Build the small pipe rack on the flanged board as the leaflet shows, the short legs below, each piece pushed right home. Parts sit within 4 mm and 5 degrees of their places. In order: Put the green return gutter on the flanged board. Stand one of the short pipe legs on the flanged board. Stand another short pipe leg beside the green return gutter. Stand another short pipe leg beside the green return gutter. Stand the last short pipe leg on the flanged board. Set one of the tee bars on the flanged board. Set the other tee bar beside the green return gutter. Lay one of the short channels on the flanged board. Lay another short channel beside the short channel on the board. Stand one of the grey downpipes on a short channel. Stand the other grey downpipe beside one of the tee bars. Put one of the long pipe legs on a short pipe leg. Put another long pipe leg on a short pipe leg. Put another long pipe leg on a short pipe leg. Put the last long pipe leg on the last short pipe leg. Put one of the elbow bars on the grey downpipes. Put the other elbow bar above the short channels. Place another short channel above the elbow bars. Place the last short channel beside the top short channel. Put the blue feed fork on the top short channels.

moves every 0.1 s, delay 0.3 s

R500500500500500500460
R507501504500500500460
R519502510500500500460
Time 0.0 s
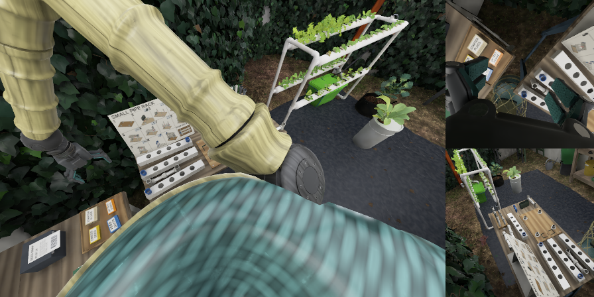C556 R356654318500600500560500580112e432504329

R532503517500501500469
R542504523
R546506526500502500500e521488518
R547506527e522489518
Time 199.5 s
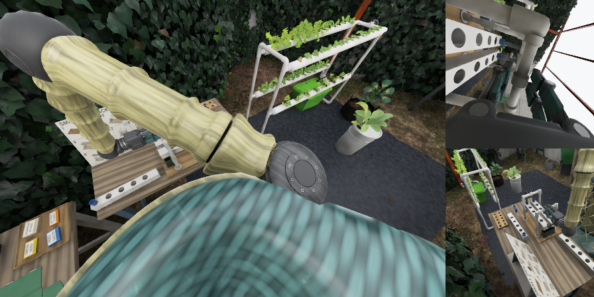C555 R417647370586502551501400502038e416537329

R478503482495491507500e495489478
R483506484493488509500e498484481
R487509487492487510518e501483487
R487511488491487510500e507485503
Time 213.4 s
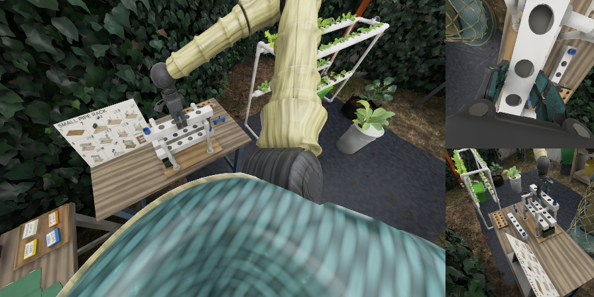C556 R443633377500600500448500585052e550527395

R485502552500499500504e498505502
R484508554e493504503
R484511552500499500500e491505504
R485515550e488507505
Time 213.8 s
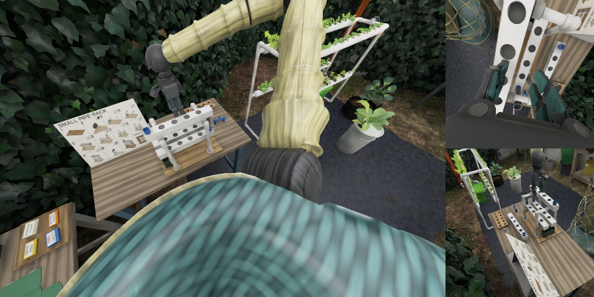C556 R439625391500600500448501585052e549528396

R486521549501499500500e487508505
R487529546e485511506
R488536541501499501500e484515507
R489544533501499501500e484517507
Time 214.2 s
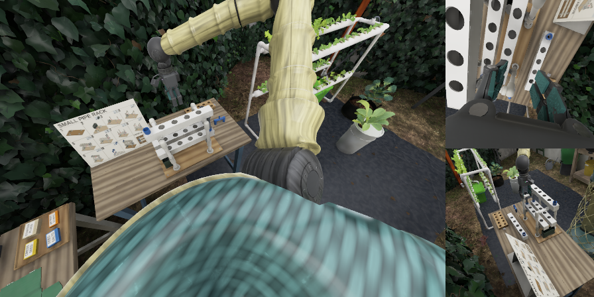C556 R433630414501600499447501584056e540531399

R491549527e483519507
R494552521e487519506
R495554516e487521506
R496556511e487521505
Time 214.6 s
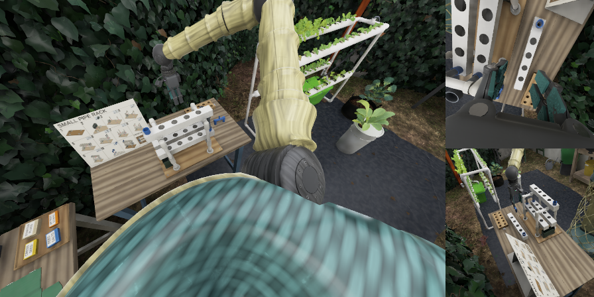C556 R428646430500600499445501584056e529539402

R497556507e487522505
R498551504501499500500e490520504
R498545502e492518503
R499534501
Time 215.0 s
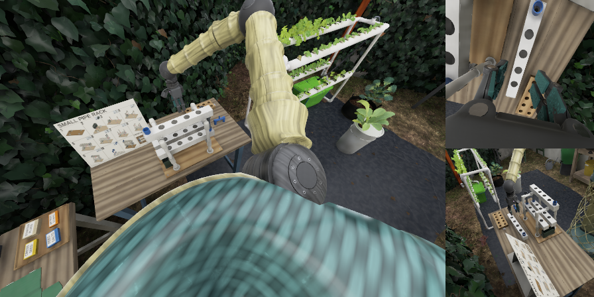C556 R427669436500600499445501584056e519549404

R499522501
R499512501
R499507500
hold
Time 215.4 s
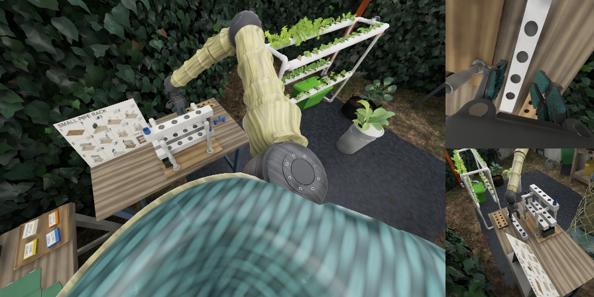C556 R427686437500600500445501583056e514557405

hold
hold
R499514499
R498526498
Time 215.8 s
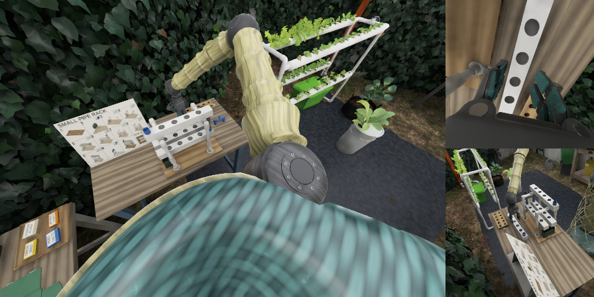C556 R426687437500600500445500583056e514557406

R498532499
R498531500e498513501
R499528500
R500523501
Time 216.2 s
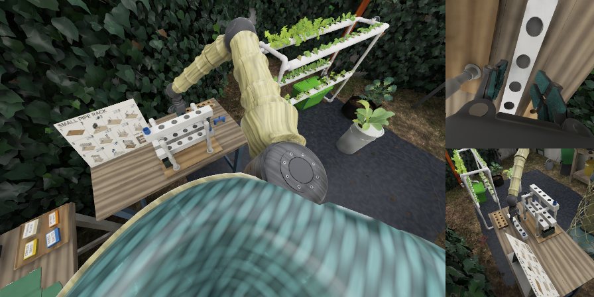C556 R426696436500600500445500583056e510561406

R500513501
hold
hold
R499502501500500500460
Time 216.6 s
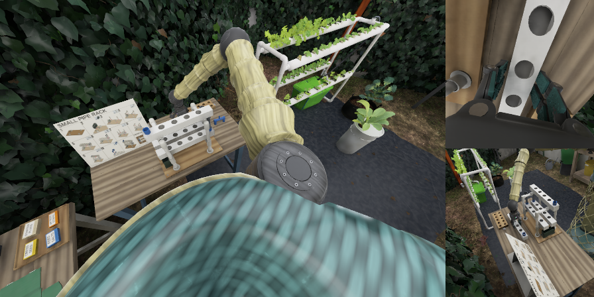C556 R426705436500600500445500583056e507567406

R499502501500500500460
R499502501500500500460
R499502501500500500460
R499502501500500500490
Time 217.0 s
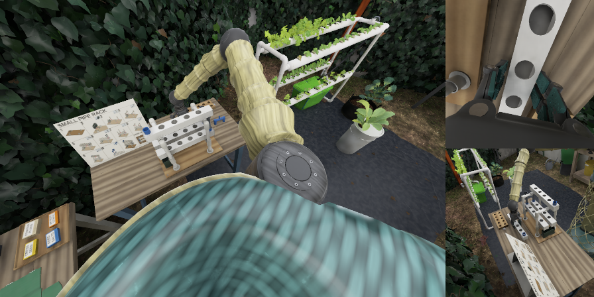C556 R426705436500600500445500583045e507567406

R499502501500500500490
R499502501500500500490
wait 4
R499488500
R499472500
R499456500e523471500
R500448499e528469499
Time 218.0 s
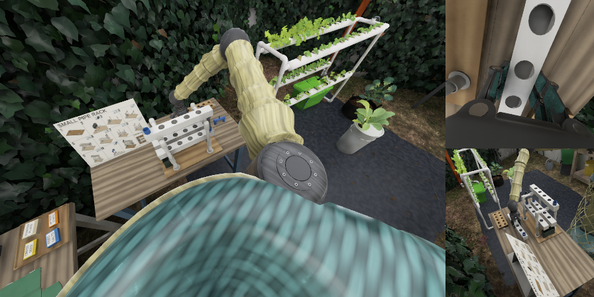C556 R426704436500600500445500583046e508566406

R499445499e529466497
R500446498e528468496
R500446496e528469495
R500446494499501499500e529471494
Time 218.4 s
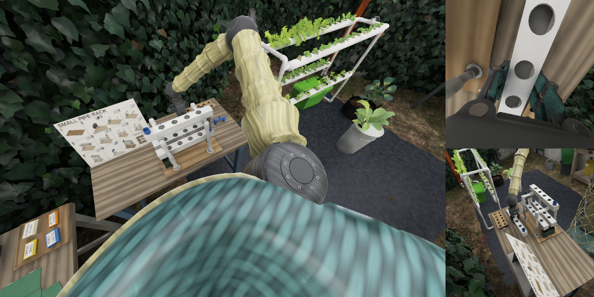C556 R427684436500600500445499583046e516554405

R501446491e530472493
R502446489e529475493
R503447487
R503449483500501500500
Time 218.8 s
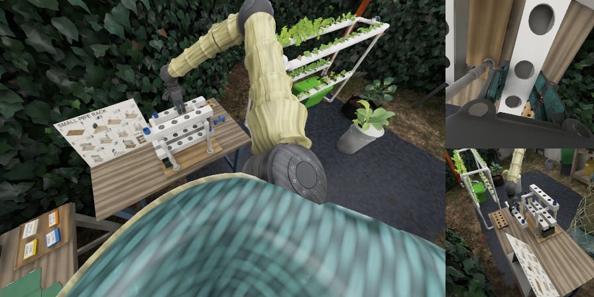C556 R427657433500600500445500584046e526542403

R505453476
R507457469e532482490
R509462463499501499500e533487491
R510468459499502499500
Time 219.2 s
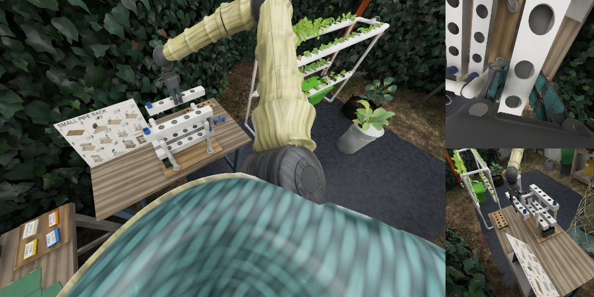C556 R430635425499600501446499584046e536532399

R510475459
R508483463499501500500
R504495476
R501506489
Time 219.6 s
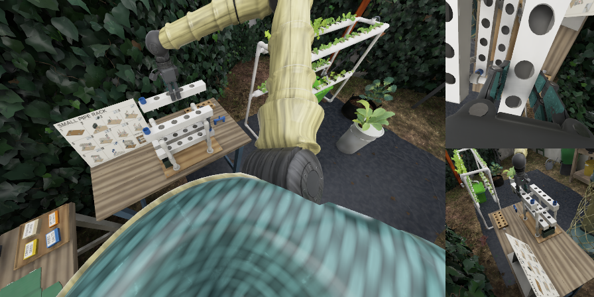C556 R434622410500600501448499585046e546526396

R499509497
R499507500
hold
hold
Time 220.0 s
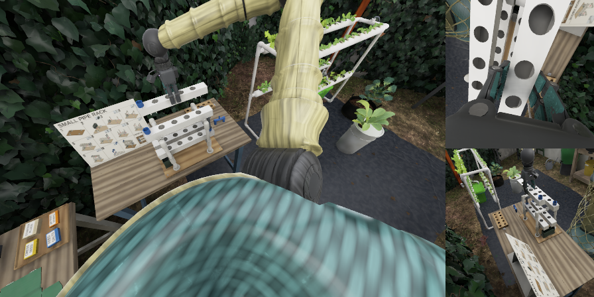C556 R436620401500600500448500586046e548525395

hold
hold
R496505490e505502500
R493509479e501500500
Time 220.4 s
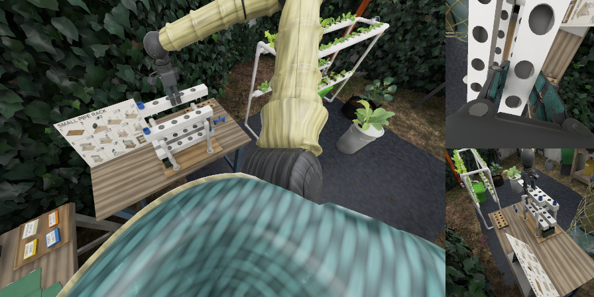C556 R436621401500600500448500586046e548525395

R493514479501500500500e499499500
R494518484
R496519492
R499518499
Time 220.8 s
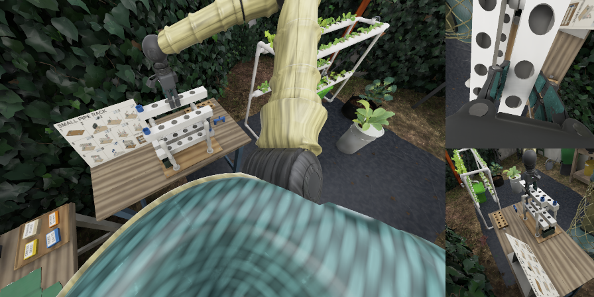C556 R435624395500600500448500586046e545525396

R500517501
R500516501
R499516500
R498515500e504507502
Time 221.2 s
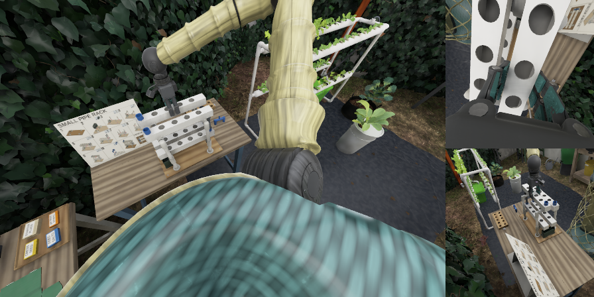C556 R434632392500600501448499586046e542527396

R498510501e507505501
hold
hold
hold
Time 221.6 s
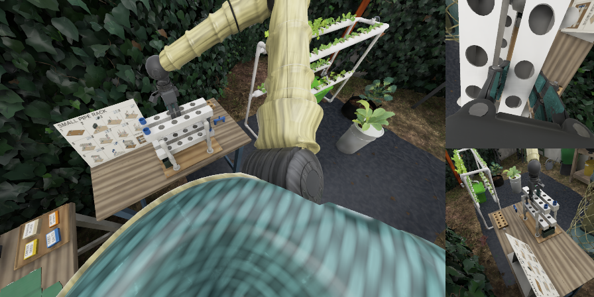C556 R434637392500600501448499586046e540529398

R499505501500499500510
R499505501500499500506
hold
hold
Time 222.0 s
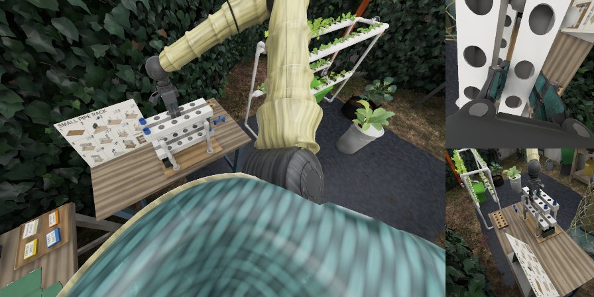C556 R434637392500600500448500585046e540528398

hold
hold
R499501500
hold
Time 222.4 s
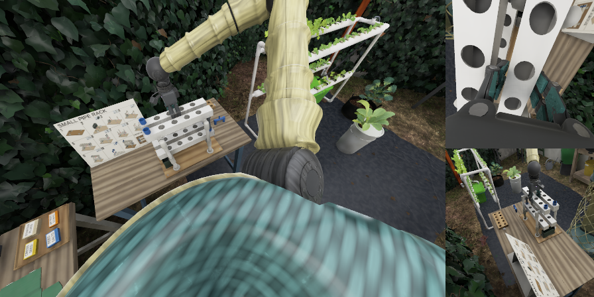C556 R434638392500600501448499585052e540529398

hold
R499488501
R499474502
R500464509500501500500e522492493
R501464518e523495494
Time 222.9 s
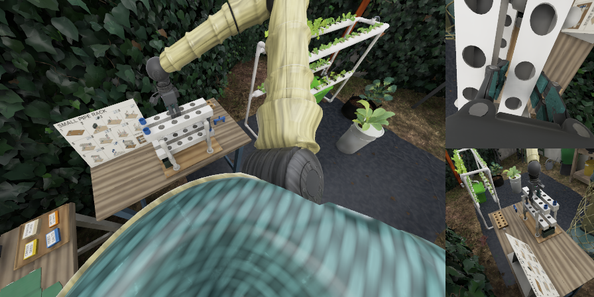C556 R434637392500600500448500585052e541528397

R502478534500501500500e519501497
R504496547500501500481e515507500
R508512551500502499500e513514503
R511519549
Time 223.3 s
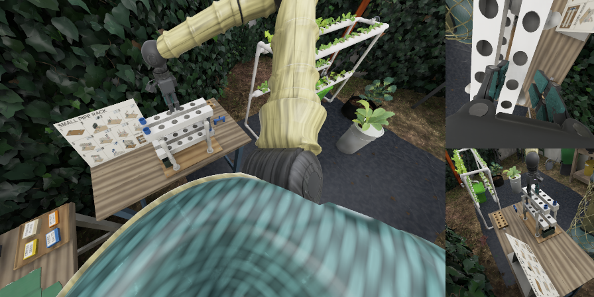C556 R434622398499600501448499586052e547526396

R515524545500502500500
R519527542
R523530539501502500500e521520502
R526531536501502499500e522522502
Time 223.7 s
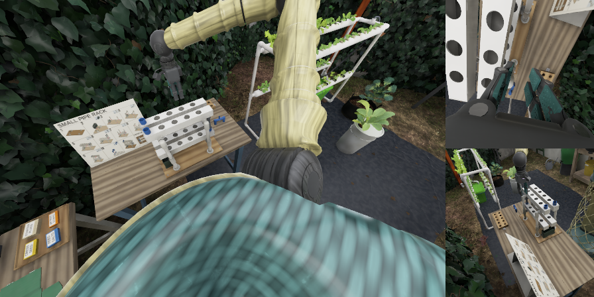C556 R439626418500600500450500587033e549532397

R529532532500502499500
R532533527500502500500
R534533523501502500500
R535534520501502500500
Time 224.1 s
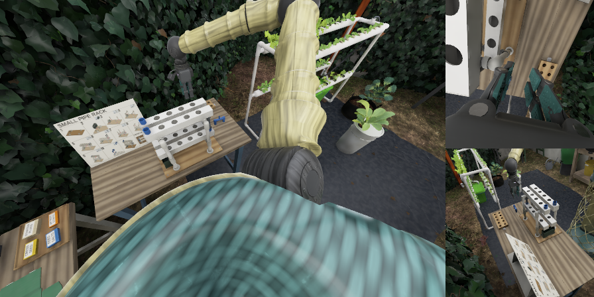C556 R450638435500600500453500588033e554540399

R536535516e534525495
R537536513500501500500e535527494
R537536510500502500500e536527492
R536537507e532525492
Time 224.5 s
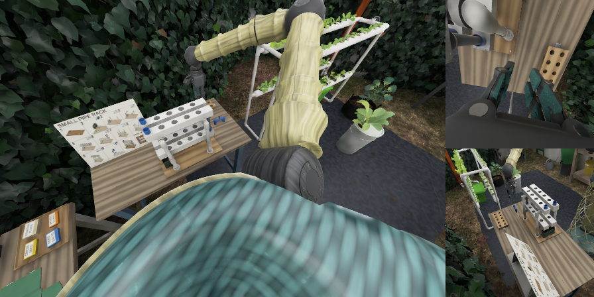C556 R465653444500600500456500590033e564549398

R533540505500501499500e529525492
R529541503
R521540501
R512535500501501500500
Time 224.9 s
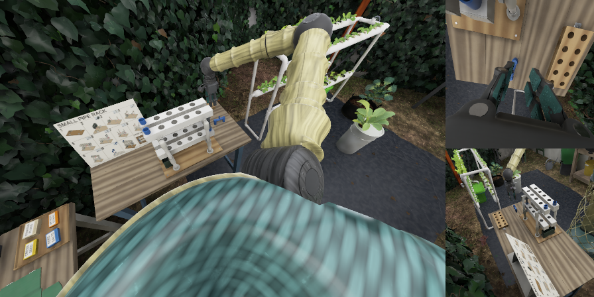C556 R483671448499600499458500591033e573558396

R504525500
R499515499
R497507498
R497503497
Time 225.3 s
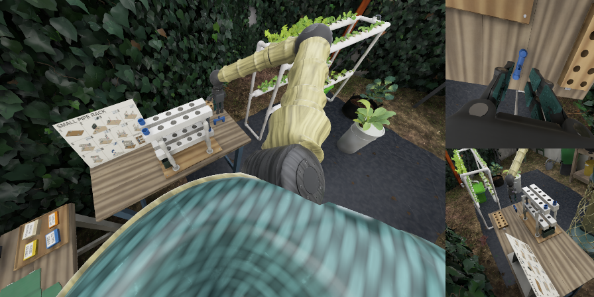C556 R489685447500600499458500591033e572562395

R497501497
hold
hold
hold
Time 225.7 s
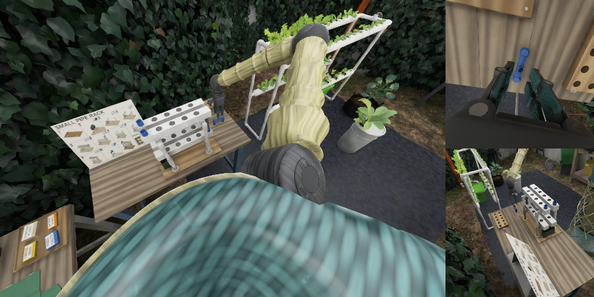C556 R487689445499600500458500591033e569561393

hold
hold
R498500499
R497500498
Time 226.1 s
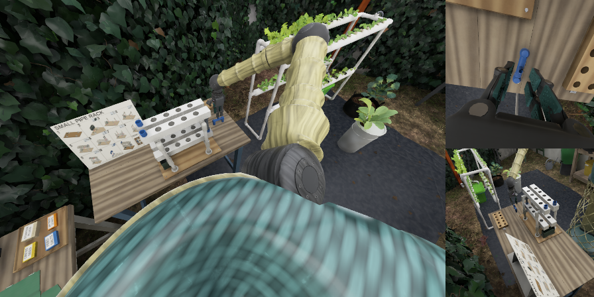C556 R487688444500600500458500591033e568561392

hold
hold
hold
R498512501500499500500
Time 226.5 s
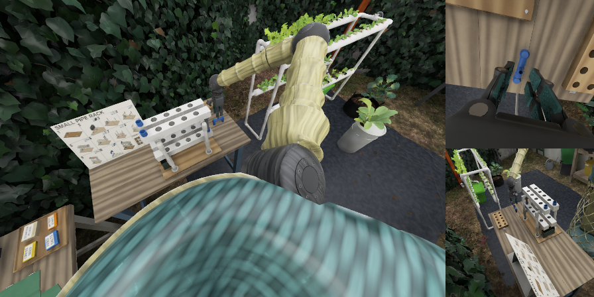C556 R487688444500600500458500591033e569561393

R497523502
R498529502
R498529501e492511504
R500527501e495512503
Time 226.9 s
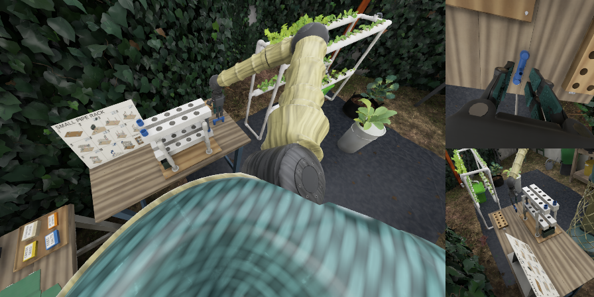C556 R487691445500600500458500591033e565561396

R501522501e497509502
R500513502e502506500
hold
R500502501
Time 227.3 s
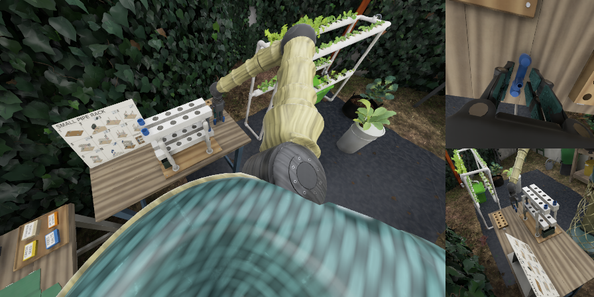C556 R488703447500600500458500591033e560564400

R500502501500500500467
hold
hold
hold
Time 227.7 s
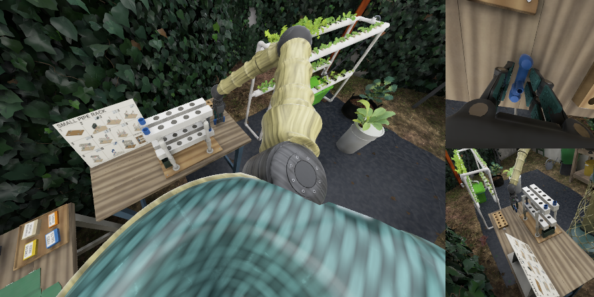C556 R489704448500600500458500591033e560564401

hold
hold
hold
R497488500
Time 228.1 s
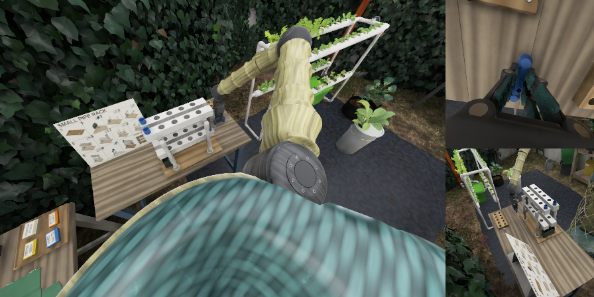C556 R489704449500600500458500591017e561564402

R493473500500501500500
R483462499500503500500e518488493
R472458498500505499500e508487496
R463458497500507499500
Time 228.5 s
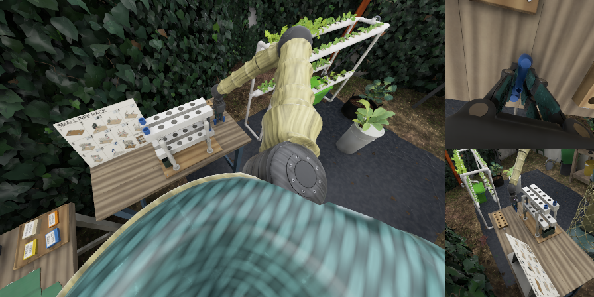C556 R488698448499600500458500591016e563562400

R458460495499509499500
R456463493499510499500
R456464490500511500500e485483501
R456464488500512500500e487484500
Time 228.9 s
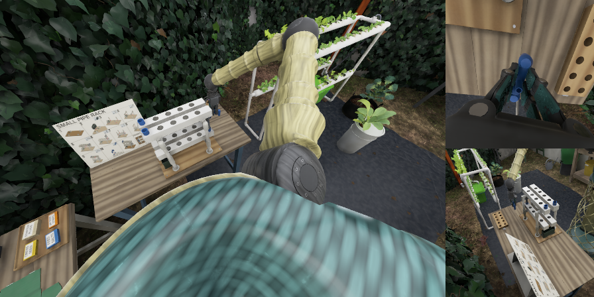C556 R475682446500600500466500594016e558555398

R456465487500513500500e485485500
R456466486500514500500
R457467484500514500500
R459467483500515500500
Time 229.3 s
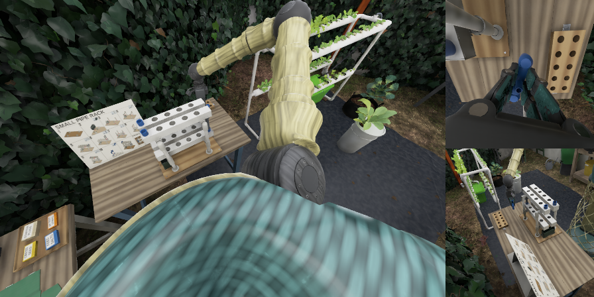C556 R454665440500600500486500599016e545545398

R462469481500516500500e488482496
R464469479500516500500e490482495
R466469478499517500500e490480494
R469470476499517501500
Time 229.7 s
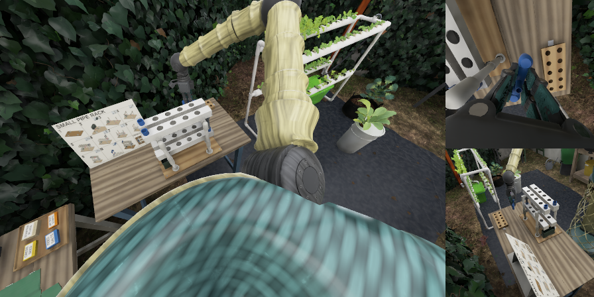C556 R439651435500600500506500600016e535535399

R471472473499517501500
R471469467500517500500
R471468463500517500500e490472488
R473469459500517500500e493474487
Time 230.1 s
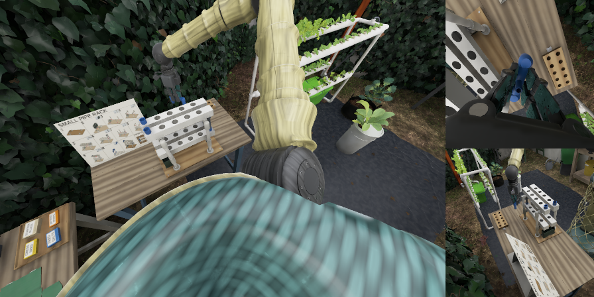C556 R426637425500600500531500595016e527526397

R476471458499517500500e493473486
R480473459499516500500e494471484
R484475459499515500500e494471483
R487477456499515500500e496471482
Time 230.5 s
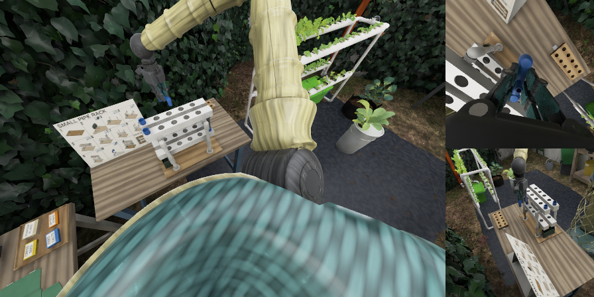C556 R415622408500600501555500584016e520514392

R487477452499514500500e496471481
R489480449499513500500e496472480
R492485450499513500500e496473480
R495495456499511500500e495478482
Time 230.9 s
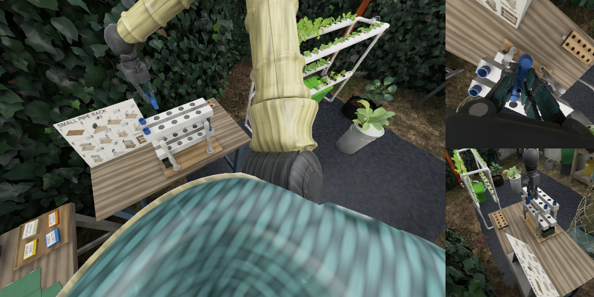C556 R408611389500600500573500568016e514502384

R496505464499508500500e494484486
R497513479499505500500e496492493
R498515493e499498498
R499513500e503500500
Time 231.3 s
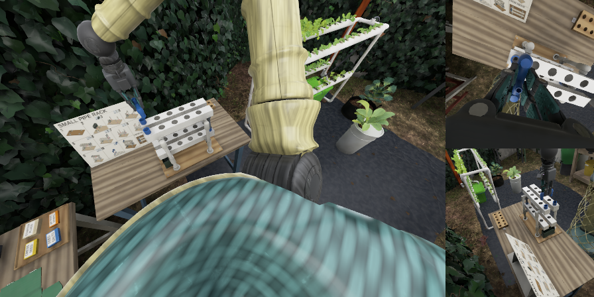C556 R406606368500600500584500554016e509493377

R500508501e505499500
hold
hold
hold
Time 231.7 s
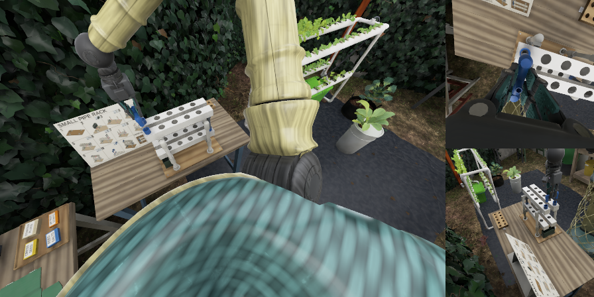C556 R406611364500600499586500552016e507494377

hold
hold
hold
R499502502
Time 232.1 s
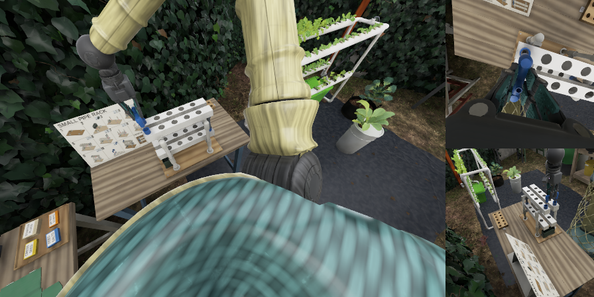C556 R406611364500600500586500552016e507494377

R500502503
hold
hold
hold
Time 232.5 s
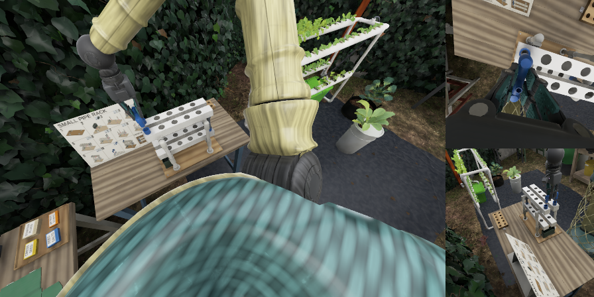C556 R406611364500600500586500552016e507494377

hold
R498512502500499500500
R498521503500499501500
R498523503e500505504
R499520502e500504503
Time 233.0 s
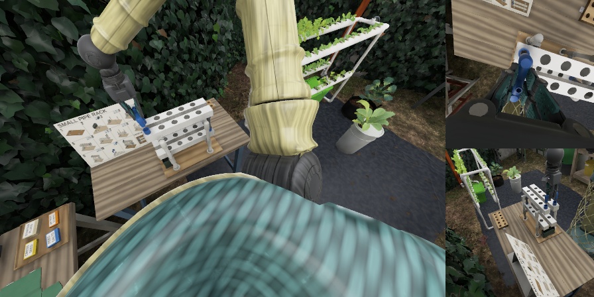C556 R406612365500600500585500552016e506494378

R499519501e499502501
R499518501e499502501
R499512501
hold
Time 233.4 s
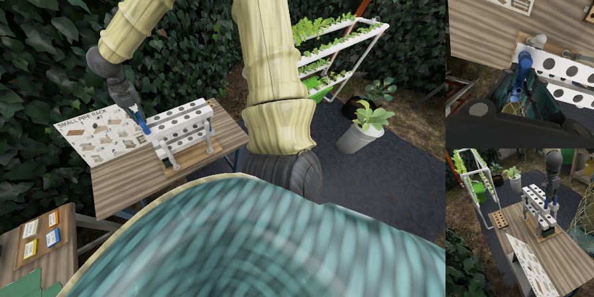C556 R406620365499600499585501552016e503498379

hold
R499505501500500500510
R499505501
hold
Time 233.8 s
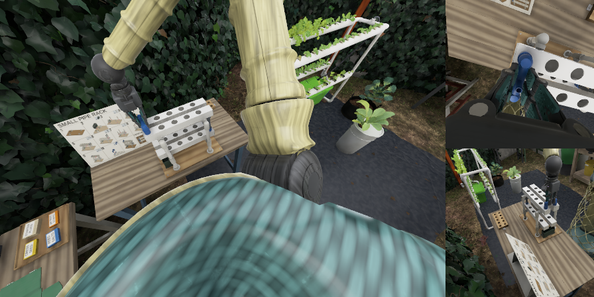C556 R405623365499600499585501553016e502499380

hold
hold
hold
R499501501
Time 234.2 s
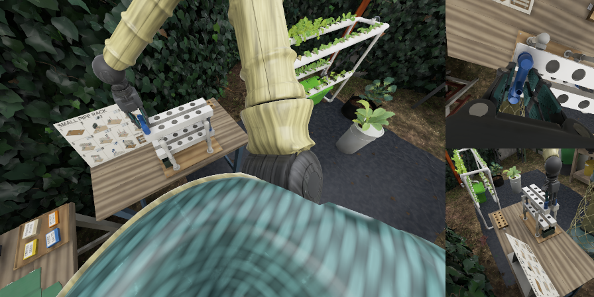C556 R406624365499600499585501553027e502499380

hold
hold
R499489501
R499475501
R500462500e524484492
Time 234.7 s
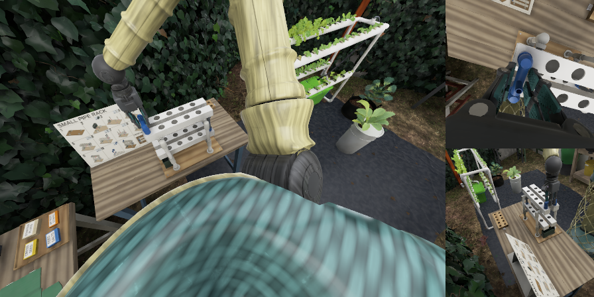C556 R406624365499600499585501553027e502499380

R503456497500500500540e528483491
R508457490500500500540e530480488
R513464481500500499540e530480486
R516475476500500499540e527483487
